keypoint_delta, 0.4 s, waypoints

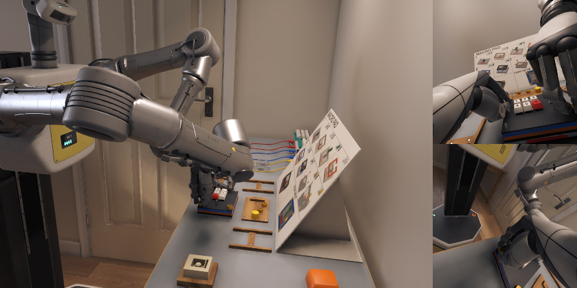R -28 435 867, 0 100 1, -49 -1 87, 9, tips 17 38 134, 27 65 136, 7 62 135, -12 47 60. L 39 445 972, 51 77 -39, -85 53 -6, 0, tips 19 -52 129, 25 -62 135, 7 -64 135, -11 -45 64. Base. Camera 481, 1 30 95, 100 -2 0

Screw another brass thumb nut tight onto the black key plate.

R500502504522499517480499476t500497500i500503500m500504499r500499500 L502507500496501499496502499t497508503i499503499m500504499r500500500 B500500500
